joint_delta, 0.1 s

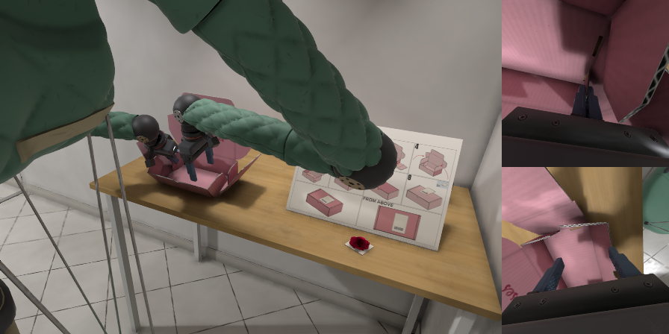R joints 38 34 -78 117 30 -90 -9, 546 -29 98, 23 -1 -97, -97 5 -23, 83. L joints 23 42 -65 111 1 -67 71, 645 159 46, 63 0 -78, 0 100 0, 2. Torso joints 911. Base. Camera -229 -554 562, 82 38 -44, 43 -90 3

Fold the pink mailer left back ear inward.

R518506543460636486457514 L501498498493509503495498 B500500500
